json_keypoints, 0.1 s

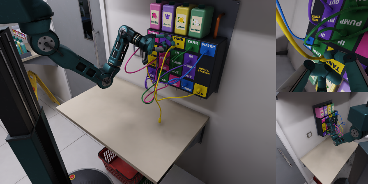R 642 55 1357, 97 -17 -18, 20 96 19, 23, tips 0 29 106, 12 7 149, -14 8 150. Base. Camera 338 -815 1713, 12 82 -56, 99 -16 -2
{"arm": {"points": [525.4, 74.4, 1378.7, 637.4, 34.0, 1352.8, 646.0, 75.1, 1360.8], "thumb": [0.0, 29.3, 106.4], "index": [11.5, 6.7, 149.1], "middle": [-14.2, 8.2, 150.1]}, "base": [0.0, 0.0, 0.000]}

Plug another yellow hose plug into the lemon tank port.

{"arm": {"points": [525.9, 75.5, 1379.2, 639.2, 41.7, 1354.4, 644.9, 68.6, 1359.7], "thumb": [0.0, 29.4, 105.6], "index": [-9.0, -5.5, 134.1], "middle": [2.6, -1.6, 139.4]}}
